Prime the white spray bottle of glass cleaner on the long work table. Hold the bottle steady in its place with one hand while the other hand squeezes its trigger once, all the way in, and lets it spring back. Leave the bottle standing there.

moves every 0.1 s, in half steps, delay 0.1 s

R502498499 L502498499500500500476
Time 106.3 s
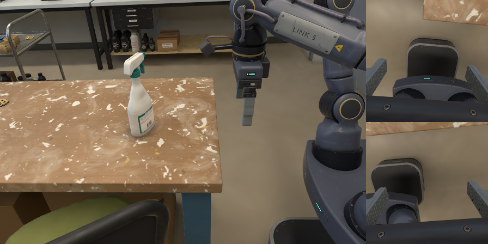C534 R543578494500600500505500600110e614550490 L530588395500600500505500600110e593550354

R493502498499496504500 L495500505502502506500
R478510495496492509500 L486500516503504512500
R459518494492486517500 L475502529506506521500
R443526496488480524500 L464502543508508529500
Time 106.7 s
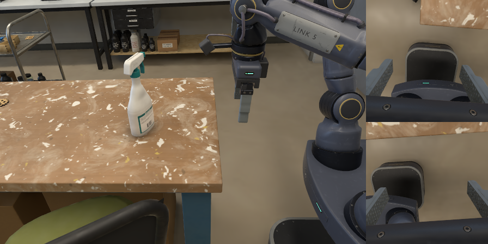C534 R538580493494600497499503600110e614550490 L527588398492600502508499600086e594550354

R437528496486476526500 L461502548509508535500
R435528497487476528500 L459500550512508536500
R434528495487476528500 L459498550512510536500
R434526495487476528500 L459498550509510535500
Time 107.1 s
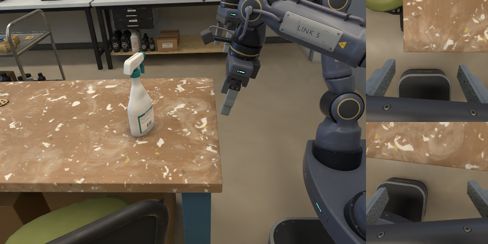C534 R524586493477596485481511598110e612551491 L518589409469595510515494599086e596549354

R432526495487476528500 L459498550510510537500
R435526497487478528500 L459498550510508537500
R435526497485478529500 L459496550510508537500
R435526497485476529500 L459496550509510535500
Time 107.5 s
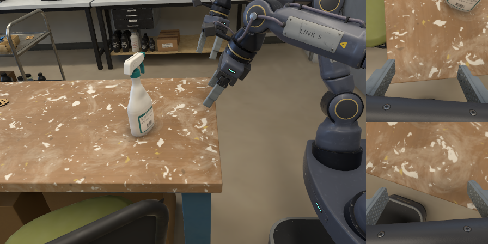C534 R510592492463588470463515592110e608553494 L509588419447583518522493597086e597548355

R434526495487476530500 L459496550512510536500
R434524495487476530500 L461496550512510536500
R436524494487476528500 L463494549510510537500
R439524496487478528500 L461494550509510535500
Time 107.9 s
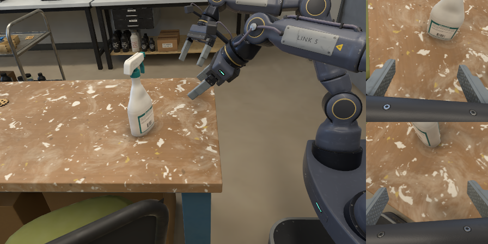C534 R496598491453576455444514582110e600558499 L501588430430566528531493595086e596548357

R438524492487476528500 L461496550511510534500
R439524489487476528500 L463496547511508534500
R439526487485476529500 L461494548510508537500
R441526487485478529500 L459494548510510537500
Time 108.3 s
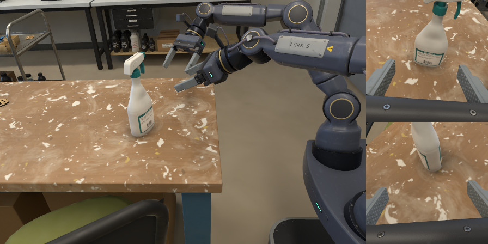C534 R483603489449561440429509570110e589567505 L492587440418545536538496592086e595549364

R450520484488480524500 L465496540508510531500
R465514485492486517500 L476498527506506523500
R477508485493490514500 L484494517507504519500e522506569
R482508486495492512500 L487500514504504514500e513508557
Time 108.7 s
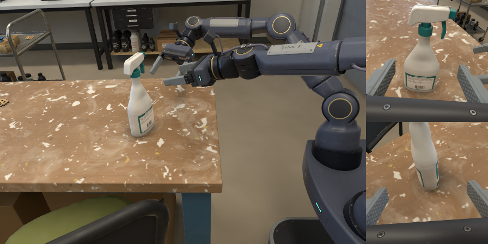C534 R475607487449549430420503560110e581576508 L486587447414528542544499590086e598550378

R483510484495492512500 L484506510503504510500e482510517
R487506483496492509500 L486498508503502512500e461508479
R493504489 L490490503504500509500
R500498494
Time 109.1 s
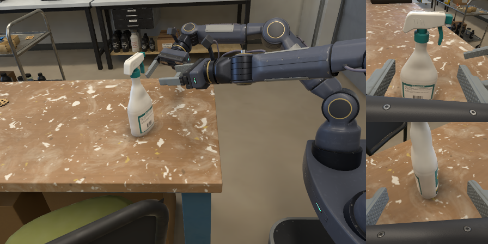C534 R472609484450544426417500556110e578580509 L483587449413521544545500589086e594551378

hold
hold
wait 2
R503498497 L503496495
R503496495
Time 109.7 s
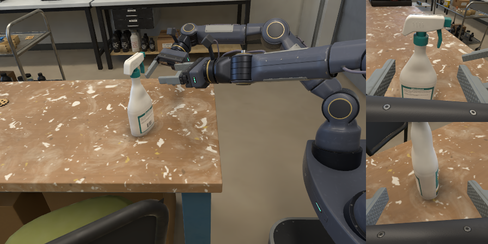C534 R472609484449544426417500556110e578580509 L483587450413521544545500589086e594551378

L503498495
hold
hold
R491510475
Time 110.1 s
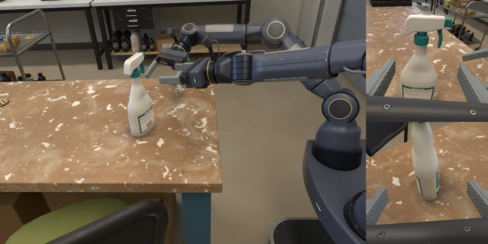C534 R472609484449544426417500556110e578580509 L483587449413521544545500589086e594551377

R477524452
R466534433
R458538428
R455540425
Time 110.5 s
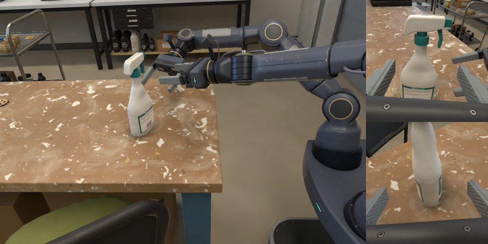C534 R467614474450544426417500556110e573582506 L483587449413521544545500589086e594551377

R453540425
R460534436
R467530445
R477520461
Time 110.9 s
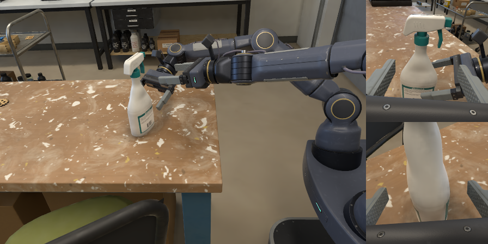C534 R457622460450544426417500556110e564588500 L483587449413521544545500589086e594551377

R487512473
R494504485
hold
hold
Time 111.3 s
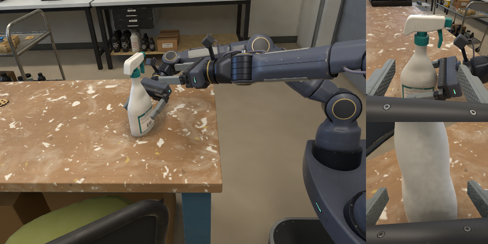C534 R454625455449544426417500556110e562590498 L483587449413521544545500589086e594551377

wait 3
R502496499
hold
R502498499
hold
hold
R502498499498500501460 L484502508
